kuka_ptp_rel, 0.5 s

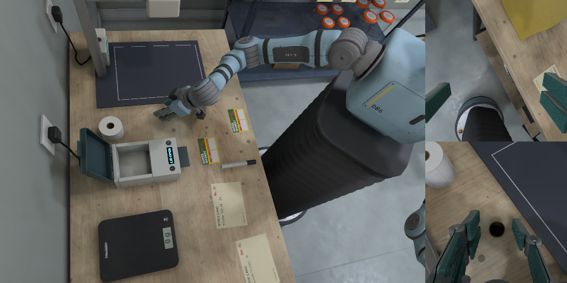R joints 8 56 94 24 -94 77, 356 -591 968, 11 -54 -84, -98 -20 0, 48. L joints 56 4 76 13 -114 -158, 565 206 1070, 30 -15 -94, 27 -93 24, 120. Torso joints 420. Camera 755 -302 1800, -43 -10 -90, -54 82 17

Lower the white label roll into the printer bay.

R: PTP_REL {A1 15.44, A2 3.05, A3 -8.77, A4 4.69, A5 3.52, A6 -25.10}
R: GRIP(88.7)
L: PTP_REL {A1 0.08, A2 -0.04, A3 -0.24, A4 -0.07, A5 0.13, A6 -0.04}
